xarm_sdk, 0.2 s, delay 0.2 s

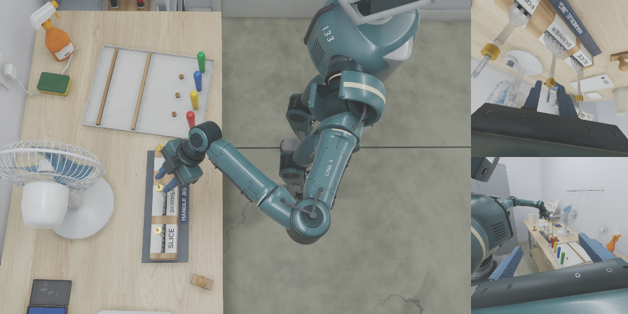R 275 -286 1283, 27 96 -7, 93 -25 27, 110. L 470 457 1123, 48 40 -78, -66 75 -2, 31. Base. Camera 267 732 2235, 3 -32 -95, -99 -17 3
right.set_servo_cartesian([275.0, -286.0, 1282.9, 104.8, -74.1, 149.8])
right.set_gripper_position(850)
left.set_servo_cartesian([470.4, 456.6, 1123.5, -178.8, 38.5, -138.1])
left.set_gripper_position(236)
base.move(0.0, 0.0, 0.0)

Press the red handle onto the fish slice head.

right.set_servo_cartesian([274.9, -286.3, 1282.9, 104.8, -74.1, 149.8])
left.set_servo_cartesian([439.2, 378.5, 1112.9, -178.9, 34.8, -139.6])
left.set_gripper_position(303)
base.move(-0.1, -0.1, 0.0)
